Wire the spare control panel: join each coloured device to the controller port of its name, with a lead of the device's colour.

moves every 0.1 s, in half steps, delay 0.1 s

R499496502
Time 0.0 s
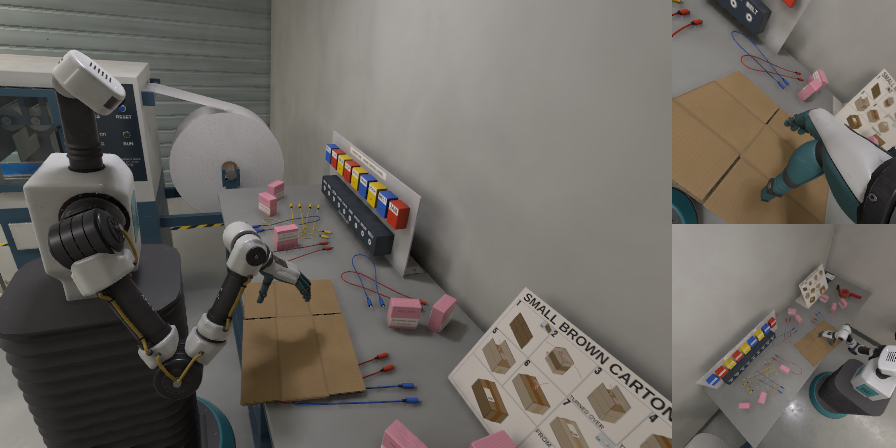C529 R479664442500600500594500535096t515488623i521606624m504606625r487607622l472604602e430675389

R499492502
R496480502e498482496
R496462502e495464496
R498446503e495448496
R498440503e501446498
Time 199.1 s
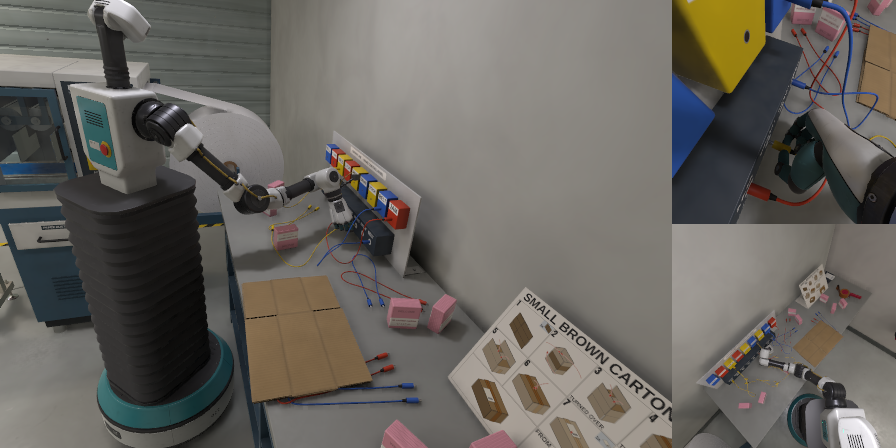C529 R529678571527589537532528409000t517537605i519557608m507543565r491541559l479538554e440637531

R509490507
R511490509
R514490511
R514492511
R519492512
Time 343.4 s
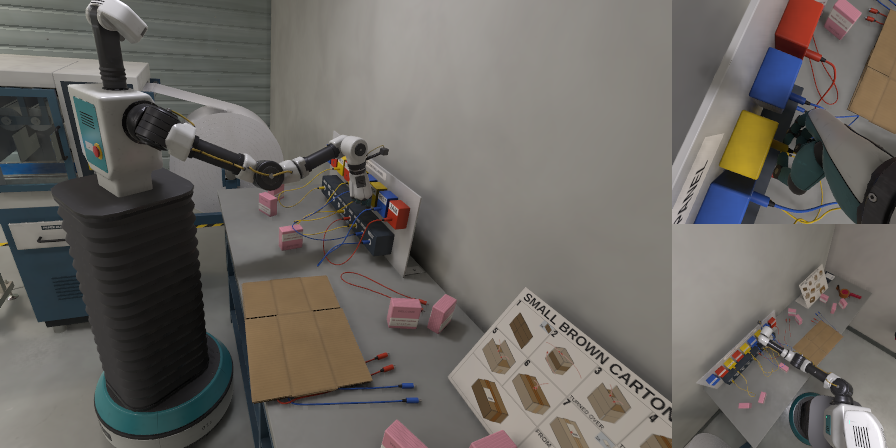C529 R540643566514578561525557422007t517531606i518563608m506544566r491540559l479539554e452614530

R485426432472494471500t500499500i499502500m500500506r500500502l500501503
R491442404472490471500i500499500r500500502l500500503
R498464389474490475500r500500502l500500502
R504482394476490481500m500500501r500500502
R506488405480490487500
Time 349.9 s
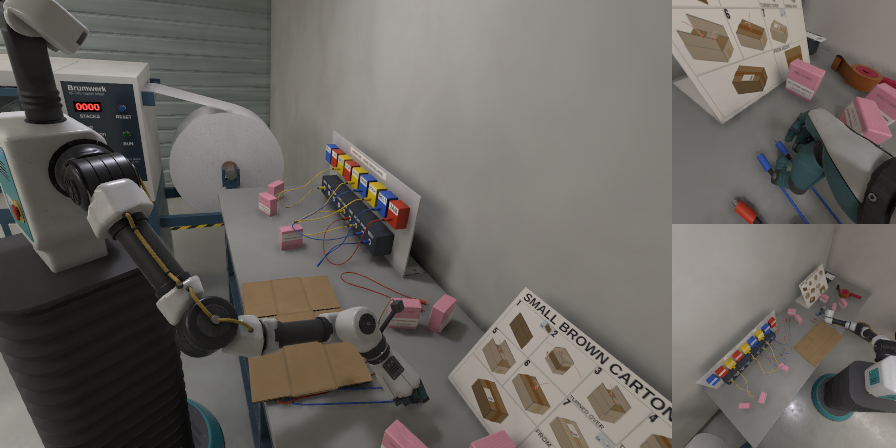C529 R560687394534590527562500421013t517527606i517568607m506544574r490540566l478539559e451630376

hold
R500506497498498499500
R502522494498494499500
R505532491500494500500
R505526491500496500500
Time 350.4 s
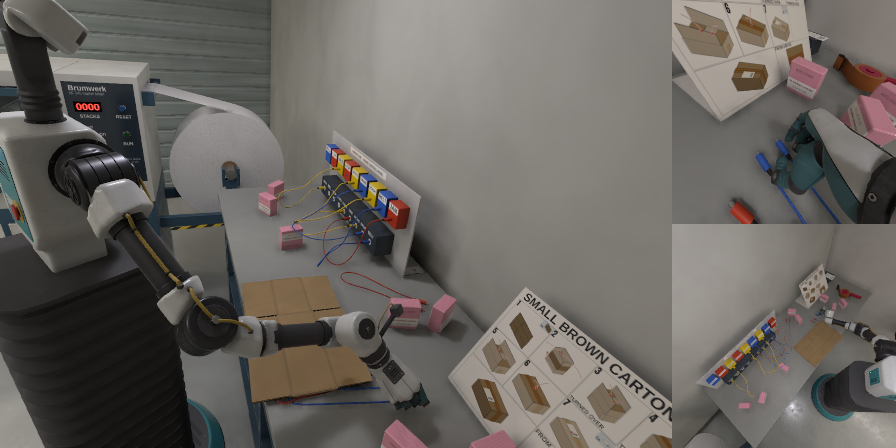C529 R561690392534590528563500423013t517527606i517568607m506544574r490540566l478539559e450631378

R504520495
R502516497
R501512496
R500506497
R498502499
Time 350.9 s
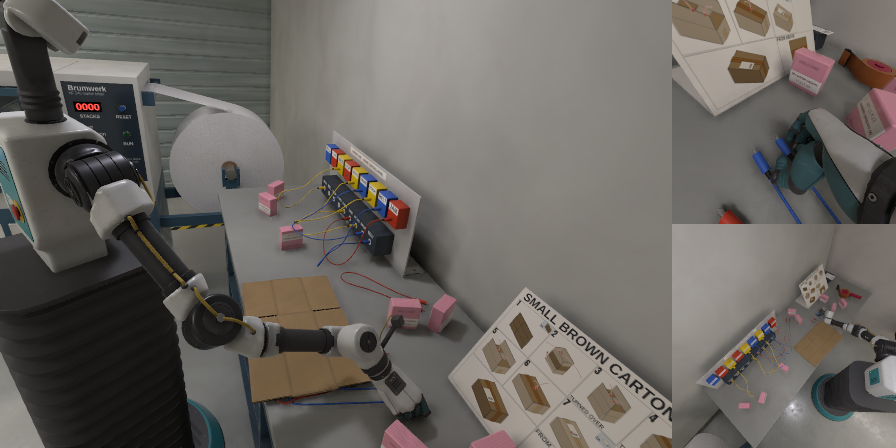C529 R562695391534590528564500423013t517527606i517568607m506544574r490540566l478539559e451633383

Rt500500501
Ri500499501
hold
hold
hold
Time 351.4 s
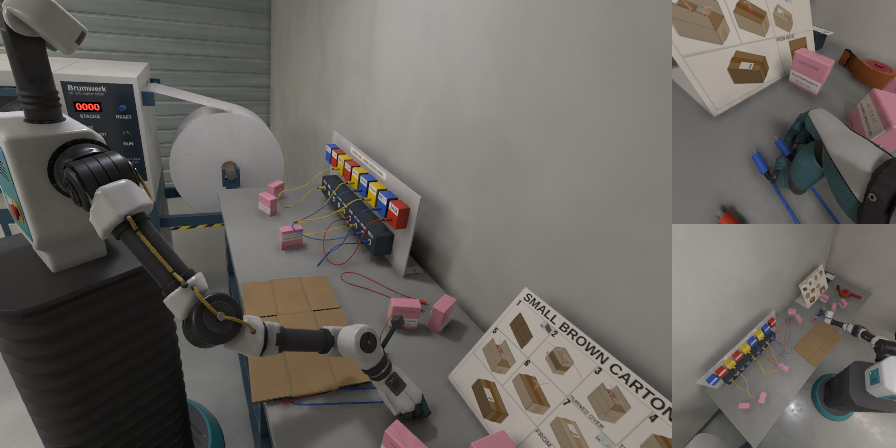C529 R562695391534590528564500423013t518527606i517567608m506544574r490540566l478539559e451633384

Rt500505500i501495500
hold
Ri501495500
Ri500495500
Ri500495500
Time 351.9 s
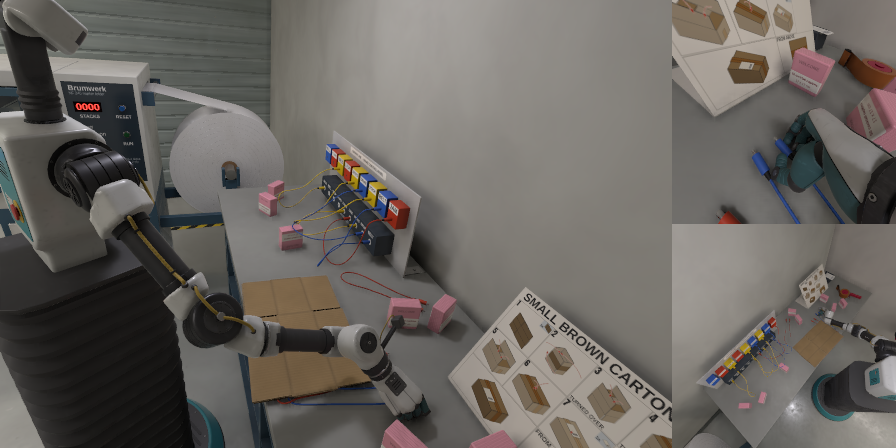C529 R562695391534590528564500423006t518531606i518562608m506544574r490540566l478539559e451633384

Rt499500500i499500500
Rt500509496i501492495m500500499r500500499l500500499
Rt502519489i504483488m500500497r500500497l501501498
Rt503526484i505477483l501501497
Rt503523487m500500497r500500497
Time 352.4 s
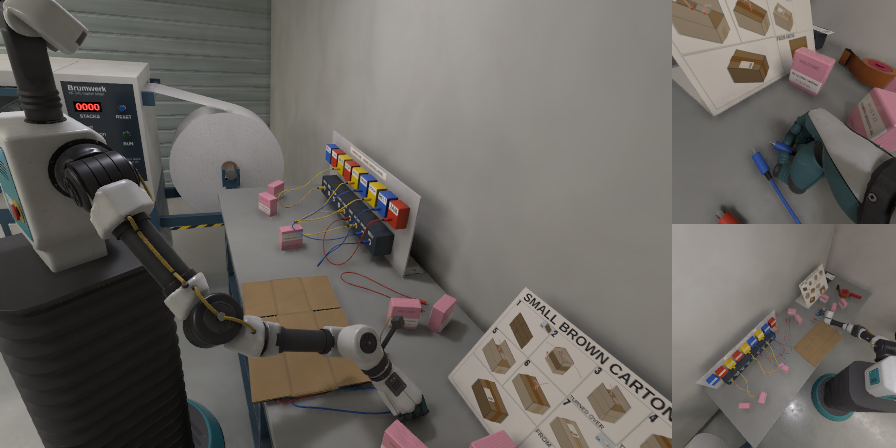C529 R562696391534590528564500423000t518535604i519557606m507544572r490540564l479539558e451633384

Rt504524486i506476484m500500497r500500497l500500498
Rt504524485i505476483m500500497l500500498
Rm500500497r500500497l500500498
Ri506476481m500500497l500501498
Rm500500497r499500497l500501498
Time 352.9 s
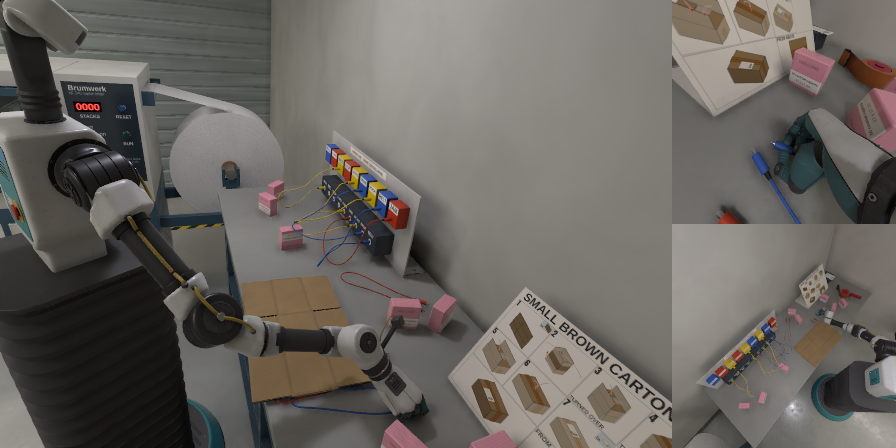C529 R562695391534590528564500423000t518537605i519557607m507544567r491540560l479540554e451633384

Rm500500497l501499499
Rl502498501
Rr500501499
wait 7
R494494501490504497500
R494486501481510492500
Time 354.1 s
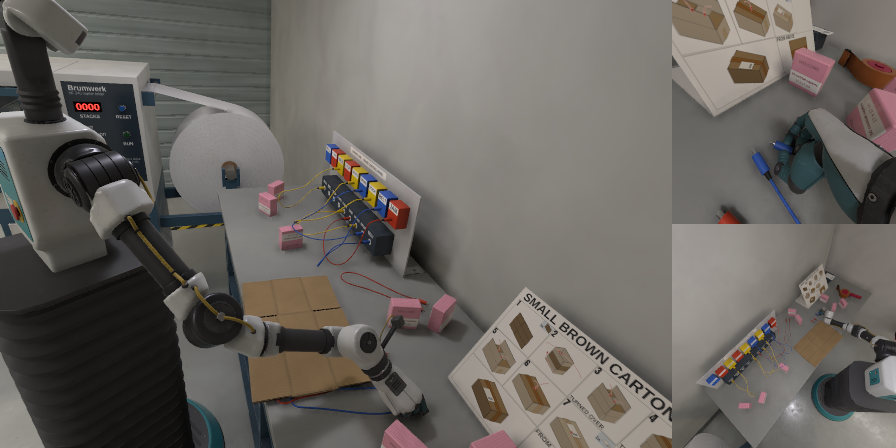C529 R562695391534590528564500423000t518537605i519557607m507544564r490541558l480539554e451633384

R492470501470516487500
R487452500462518480500
R476434491456520478500
R464424482456522475500
R454418471457522477500
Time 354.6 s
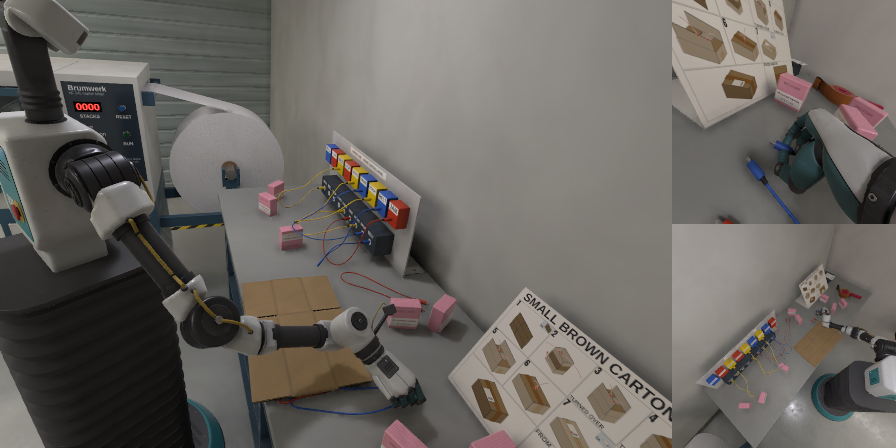C529 R560687389547589498552471420000t518537605i519557607m507544564r490541558l480539554e448637386

R446416462459522478500
R444410458462520480500
R446410458465520480500
R452408460466518481500
R457406464468518483500
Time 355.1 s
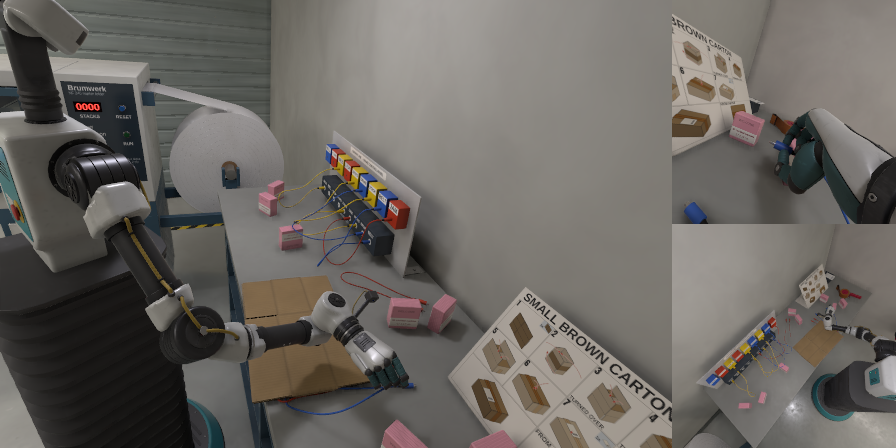C529 R548666378558571461529437428000t518537605i519557607m507544564r490541558l480539554e443636376

R468400470468516483500
R476394476470516484500
R488390483471514485500
R500390487474514485500
R506398492477512487500
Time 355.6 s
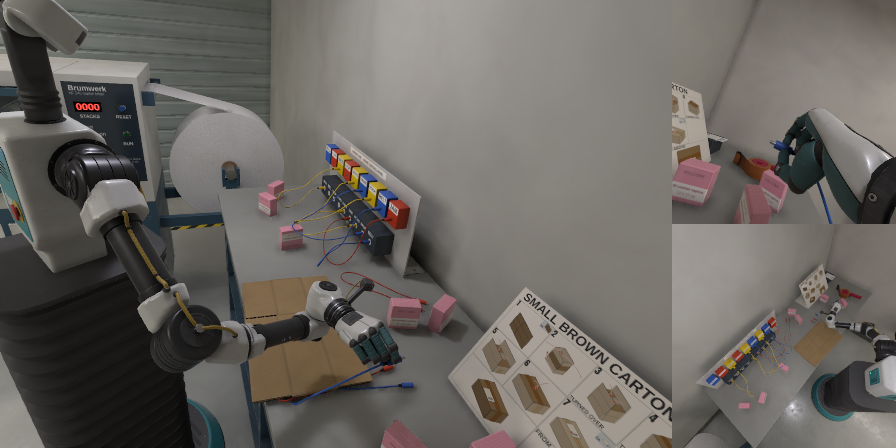C529 R541640370560549437510417445000t518537605i519557607m507544564r490541558l480539554e446627367

R508410493480510490500
R505426497485508490500
R505442497489508491500
R501466498
hold
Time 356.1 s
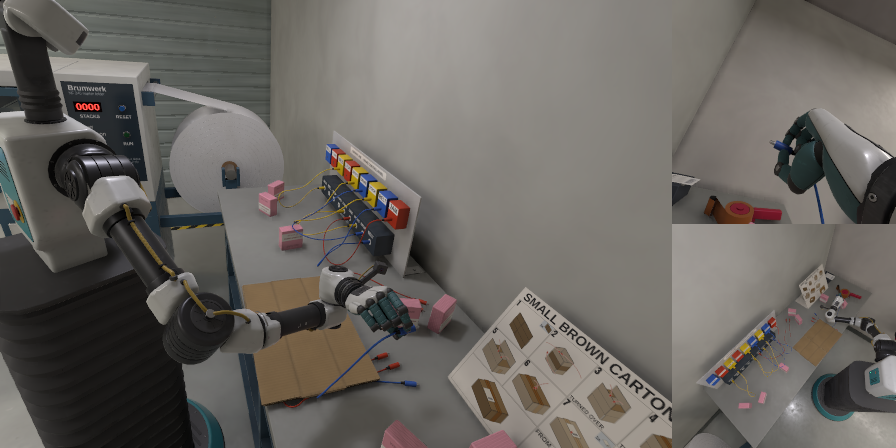C529 R543619368558532425497409458000t518537605i519557607m507544564r490541558l480539554e452620366

hold
hold
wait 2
R499496504
hold
R500498503
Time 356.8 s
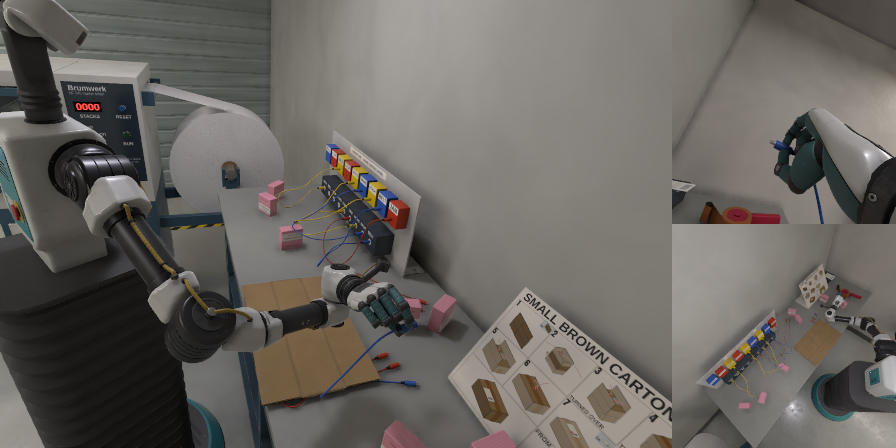C529 R543618368558531425496409459000t518537605i519557607m507544564r490541558l480539554e452620366

R499498502
hold
hold
R501470506496502499500
R505440509492502497500
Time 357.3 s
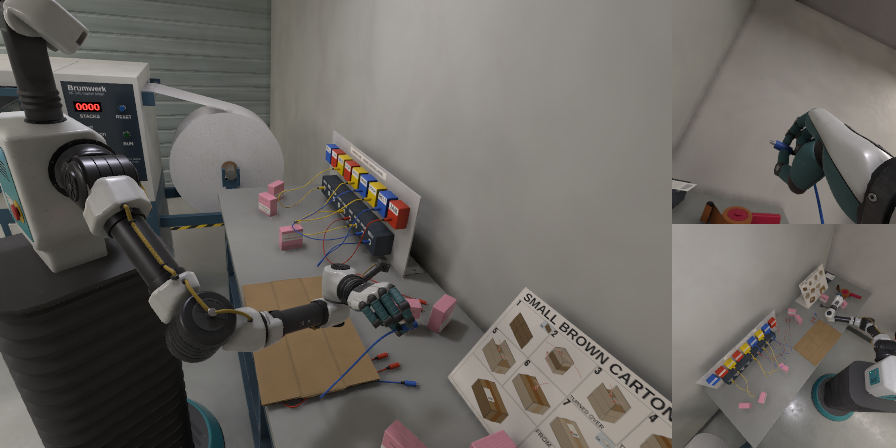C529 R543618368558531425496409459000t518537605i519557607m507544564r490541558l480539554e452620367

R509410515492504494500
R511392519491506493500
R510382520492506491500
R508380519493506492500
R508382522495504493500
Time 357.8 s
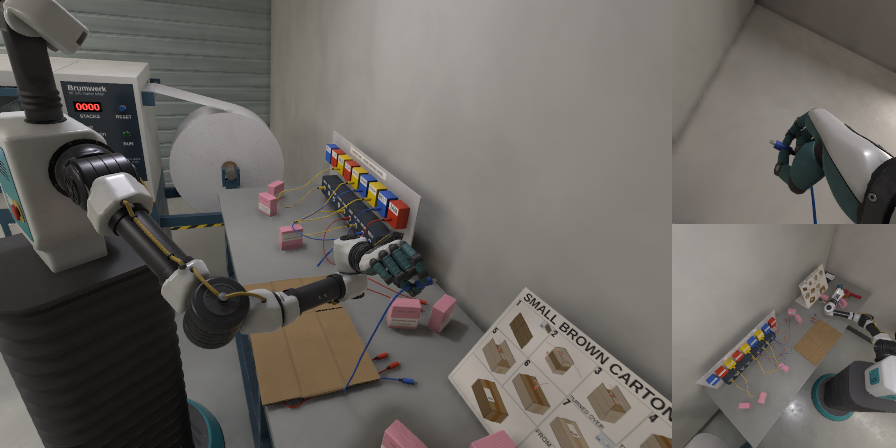C529 R546593371556523420489407466000t518537605i519557607m507544564r490541558l480539554e458614369

R511384524495502493500
R516386528
R517388531498496496500
R515392532
R511400531497494498500
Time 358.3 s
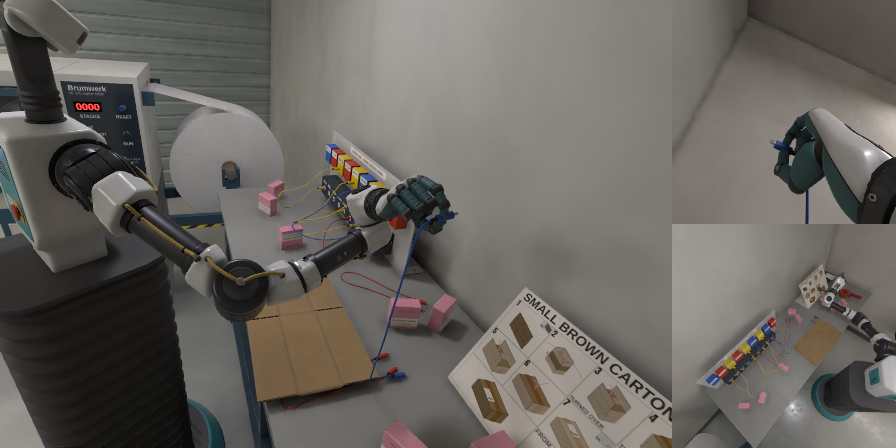C529 R550564378556519420485406468000t518537605i519557607m507544564r490541558l480539554e466611380

R506418528
R504434521497496498500
R501460511
hold
hold
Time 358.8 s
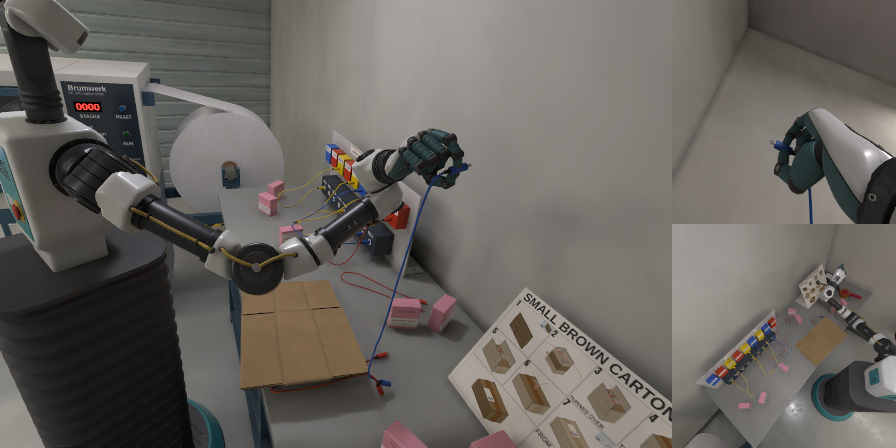C529 R552548383558517421485406469000t518537605i519557607m507544564r490541558l480539554e471608393

R496496499
hold
hold
hold
R494496501
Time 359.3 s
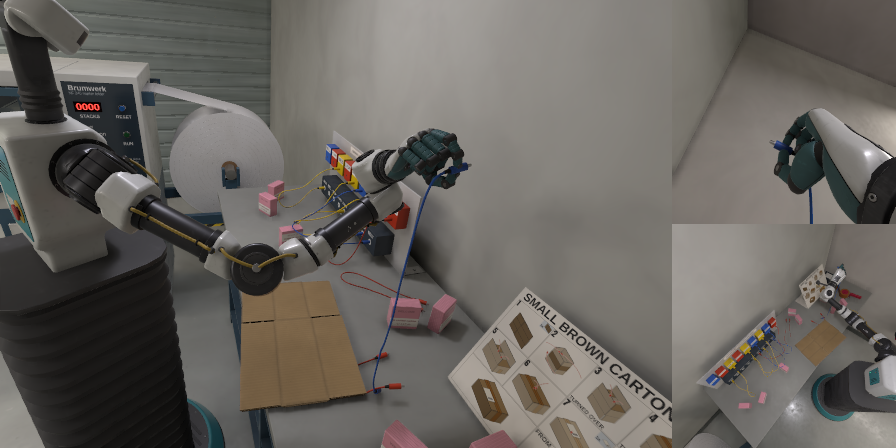C529 R552548383559517421485406469000t518537605i519557607m507544564r490541558l480539554e471608393

hold
hold
hold
hold
hold
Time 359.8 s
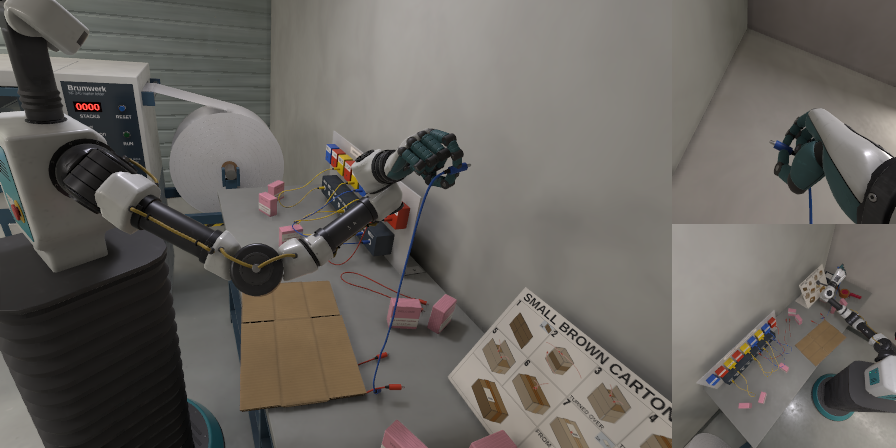C529 R552549383559517421485406469000t518537605i519557607m507544564r490541558l480539554e471608393

hold
hold
R496490502
R500470510500498500500
R502442520502496501500
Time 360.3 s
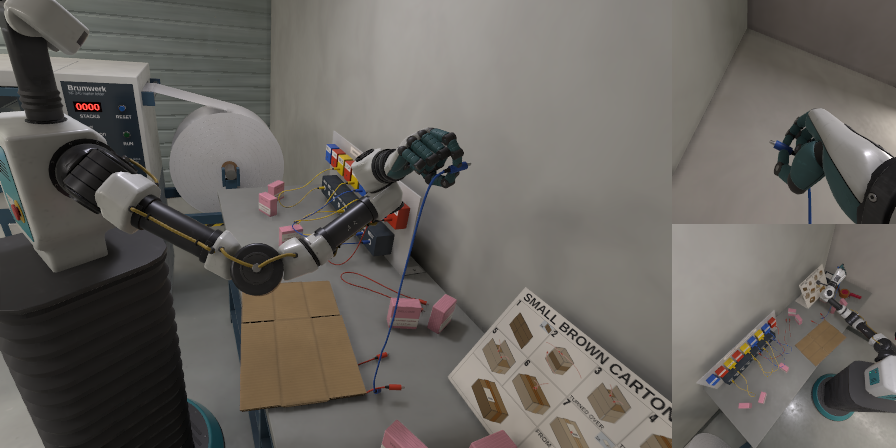C529 R552548383559517421485406469000t518537605i519557607m507544564r490541558l480539554e471608393

R499414530502496501500
R494396536503494500500
R485388539501494498500
R473388537503492500500
R450400532506494502500
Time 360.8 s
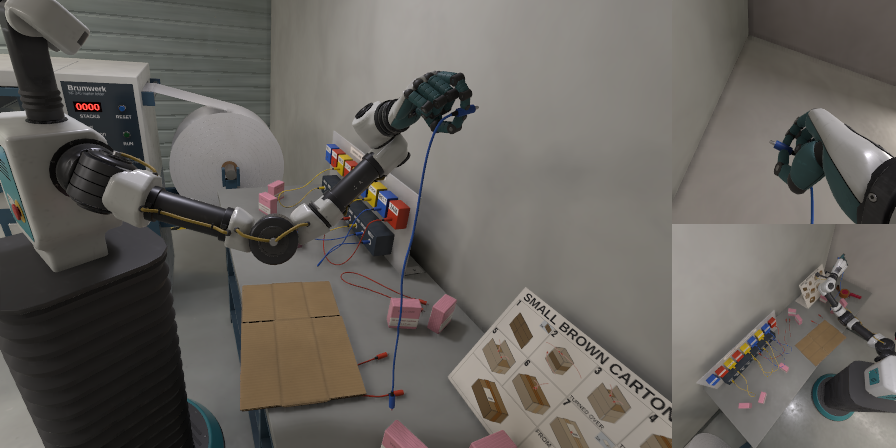C529 R552525391562519424487407467000t518537605i519557607m507544564r490541558l480539554e476599410

R423418526509494502500
R400444518513494503500
R386468510515496504500
R381492503515498504500
R382508499515498504500
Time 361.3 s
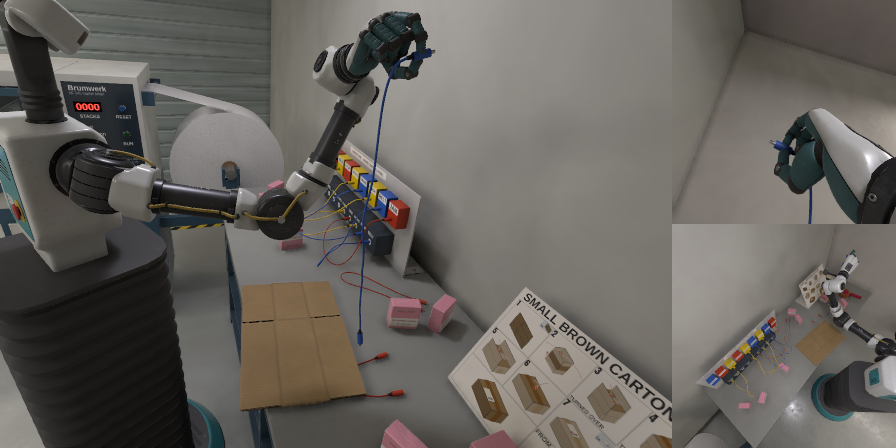C529 R530510397565528429492410457000t518537605i519557607m507544564r490541558l480539554e477592423

R381518493515498504500
R383524490513498505500
R390526488512498504500
R399526487512498504500
R417524489510498503500
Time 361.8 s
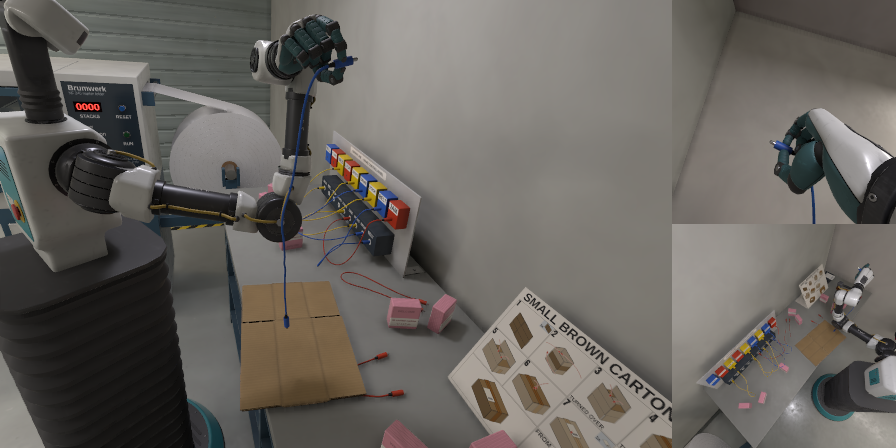C529 R502517395565538435496416446000t518537605i519557607m507544564r490541558l480539554e476596426

R436520491509500502500
R462510493
R484502498502500501500
hold
hold
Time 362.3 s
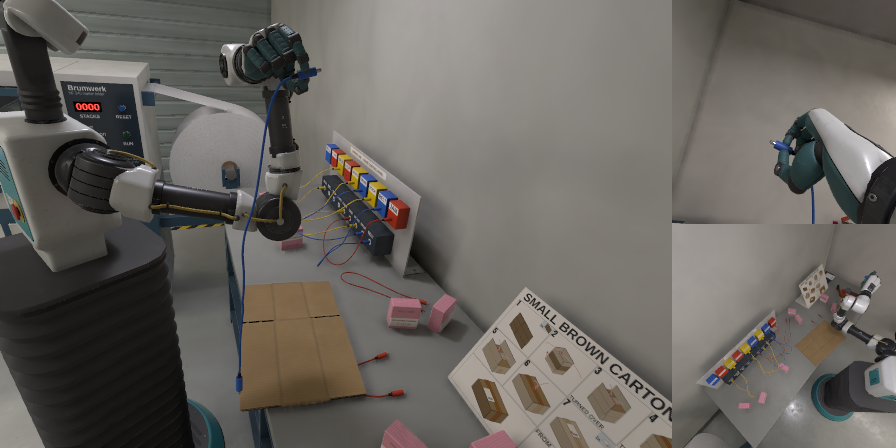C529 R491521393566542437498418442000t518537605i519557607m507544564r490541558l480539554e475596429

hold
R496494502
B503503501
B509509503
B515516505
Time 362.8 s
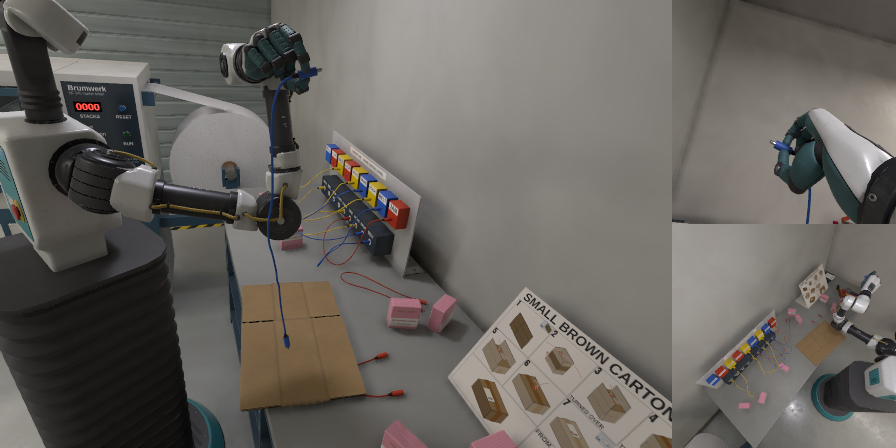C529 R491521393566543438498418442000t518537605i519557607m507544564r490541558l480539554e475596430

B521522507
B527527509
B532533511
B536538512
B540542513
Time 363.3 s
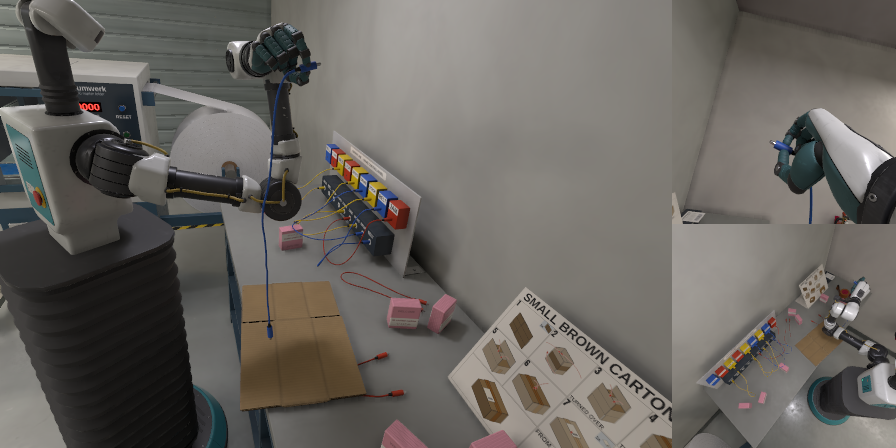C529 R490521418568542440500418442000t518537605i519557607m507544564r490541558l480539554e473596451

B543544515
B546547516
B548550516
B549552516
B548551517
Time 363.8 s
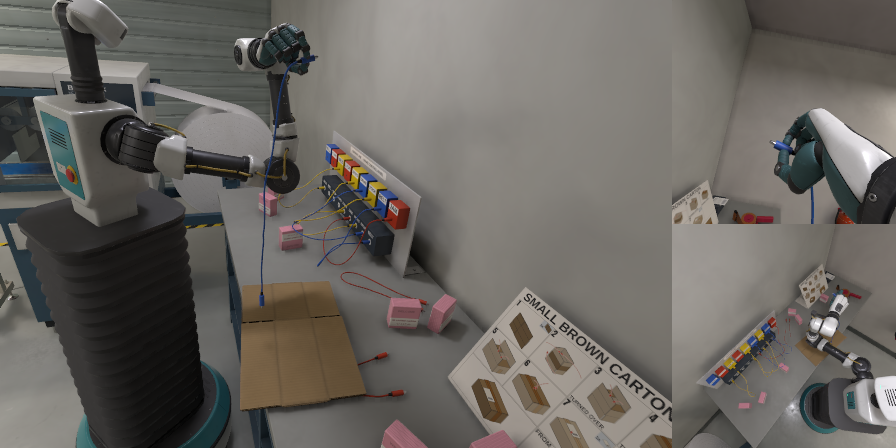C529 R487521459571542444503418442000t518537605i519557607m507544564r490541558l480539554e468596490

B548550517
B546548516
B544546515
B542543514
B538539512
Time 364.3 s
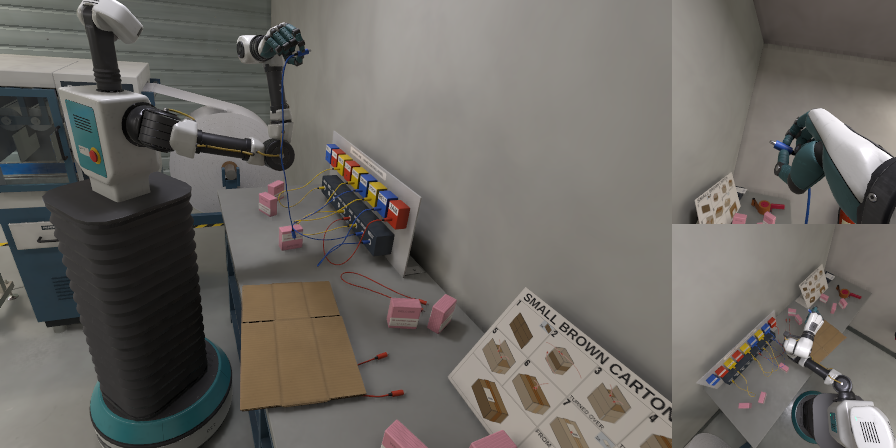C529 R481521503574542448506418443000t518537605i519557607m507544564r490541558l480539554e460596531

B533535511
B528529510
B523523508
B517517506
B510511504
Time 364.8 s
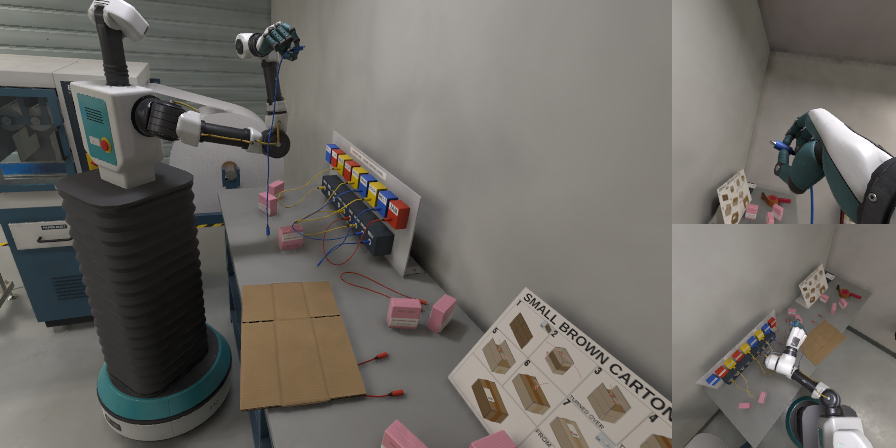C529 R475521530576542450508418443000t518537605i519557607m507544564r490541558l480539554e454596559

B505505502
hold
hold
hold
hold
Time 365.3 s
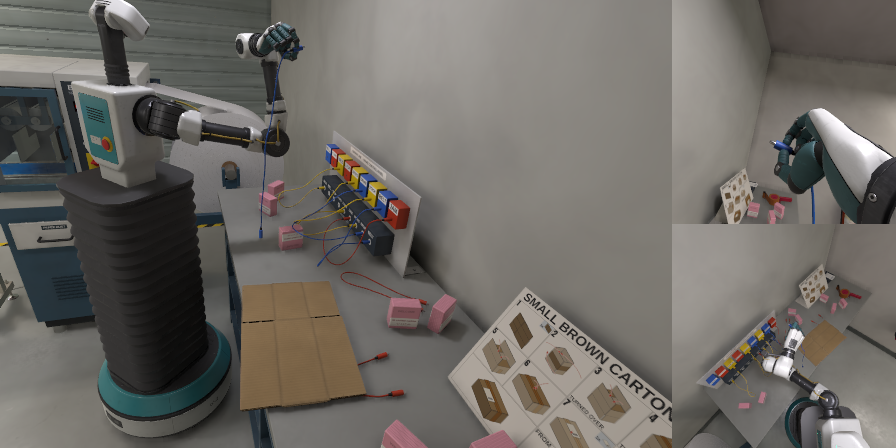C529 R475521532576543451509418443000t518537605i519557607m507544564r490541558l480539554e453596564

hold
hold
R477518500504498501500
R458542498508496503500
R444562500509494505500
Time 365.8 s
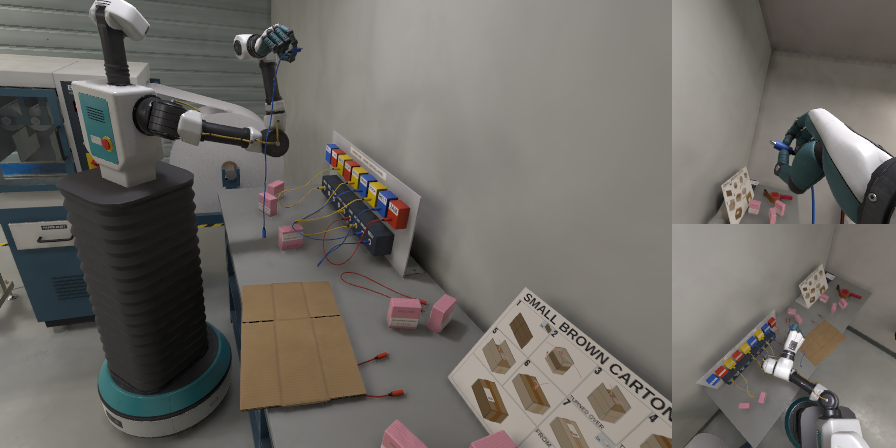C529 R473524533576544452510419442000t518537605i519557607m507544564r490541558l480539554e452597565

R444570504511494506500
R454566510511494506500
R466552514509494505500
R477538513506496505500
R483530512505496504500
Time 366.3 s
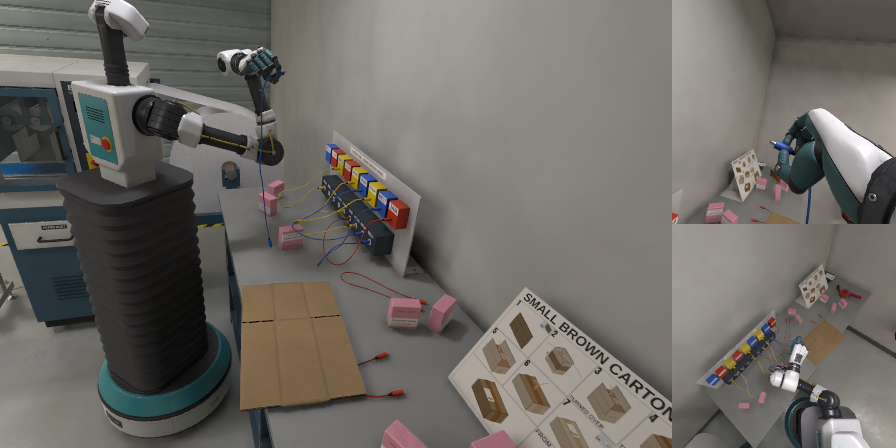C529 R462540535577550461516425436000t518537605i519557607m507544564r490541558l480539554e447606568

R486524512505498504500
R489522511504498501500
R490520513504498501500
R490518513503498502500
R490518513505498504500
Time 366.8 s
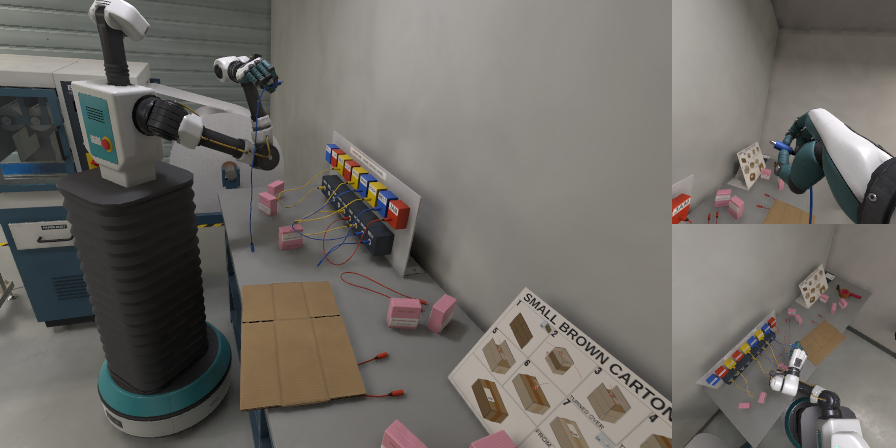C529 R460547538577553464519428434000t518537605i519557607m507544564r490541558l480539554e443612571

R490518515503498502500
R492520517504498501500
R491522518506496502500
R491526521506496502500
R491532528508496503500
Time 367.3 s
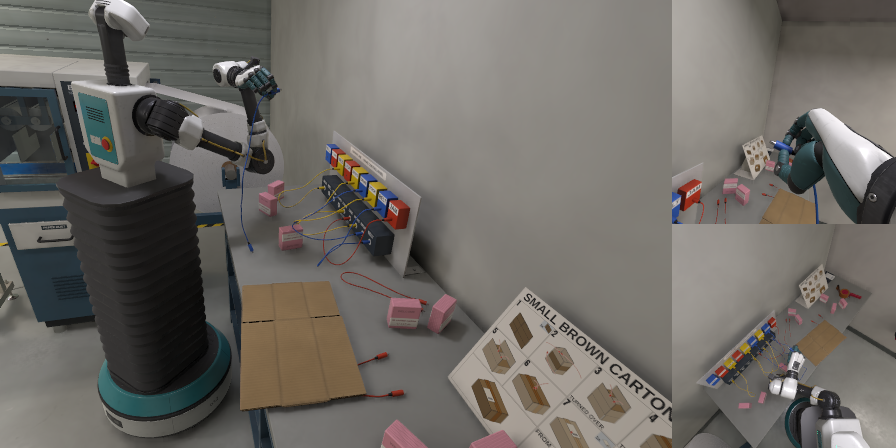C529 R458554542577556468522431431000t518537605i519557607m507544564r490541558l480539554e437617574

R490542538508496506500
R492552549511494506500
R494564566514492508500
R496572576515490510500
R502576585515490510500
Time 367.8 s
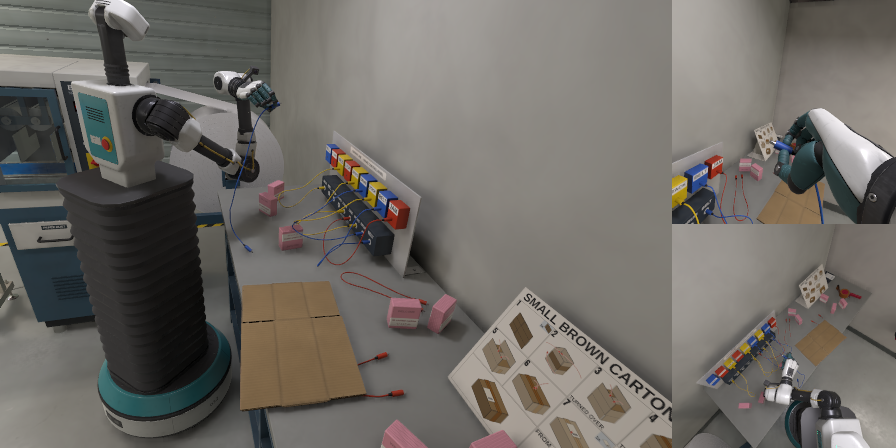C529 R457568555575563478529439427000t518537605i519557607m507544564r490541558l480539554e422629580

R506574586517490508500
R513576587517488508500
R520576584518488509500
R527576582517488511500
R532576579517488511500
